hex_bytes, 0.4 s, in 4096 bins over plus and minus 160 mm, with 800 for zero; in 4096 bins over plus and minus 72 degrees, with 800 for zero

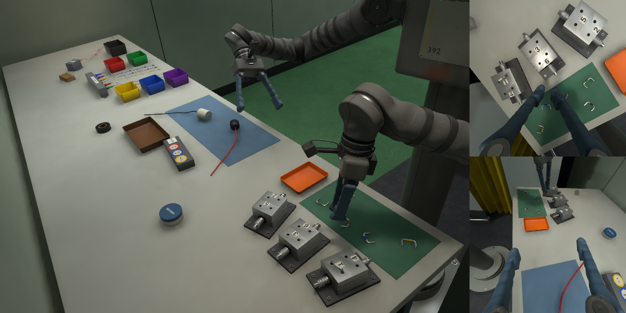R 22 506 938, 19 61 -77, -86 -27 -43, 124. L 169 578 543, -17 98 -8, 19 12 98, 14. Camera 667, -7 59 80, 99 11 0

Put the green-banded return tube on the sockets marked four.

800800800800800800000884B338EC7717EBA37E15
